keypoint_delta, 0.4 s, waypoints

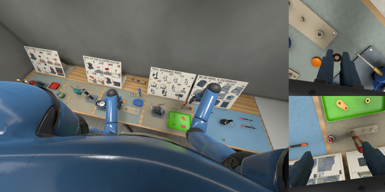R 435 732 332, 0 100 0, -98 0 21, 94. L -235 837 356, 1 100 0, -95 1 -31, 17. Base. Camera 936, 0 88 48, 100 0 0

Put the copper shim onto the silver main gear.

R500500500 L368477521502499500493499497 B500500500
